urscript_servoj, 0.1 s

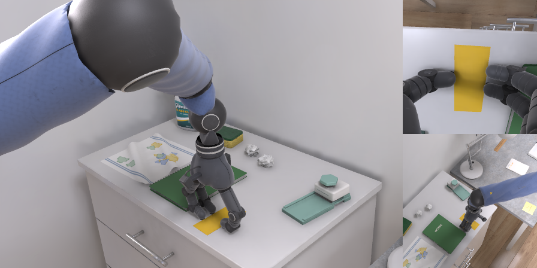R joints 10 116 -33 108 -60 18 59, 458 -798 3, 1 1 -100, 72 69 2, 41, tips 0 -32 159, 15 32 160, -15 32 160. Torso joints 545. Camera -427 -874 658, 89 9 -44, 6 -99 -9
servoj([0.1740, 2.0332, -0.5825, 1.8780, -1.0523, 0.3199, 1.0292])
rq_move(186)
set_thumb([0.000, -0.032, 0.159])
set_index([0.015, 0.032, 0.160])
set_middle([-0.015, 0.032, 0.160])
set_torso([0.545])

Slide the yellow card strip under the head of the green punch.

servoj([0.1782, 2.0384, -0.5820, 1.8803, -1.0546, 0.3250, 1.0297])
rq_move(211)
set_thumb([0.000, -0.028, 0.157])
set_index([0.015, 0.029, 0.159])
set_middle([-0.015, 0.029, 0.160])
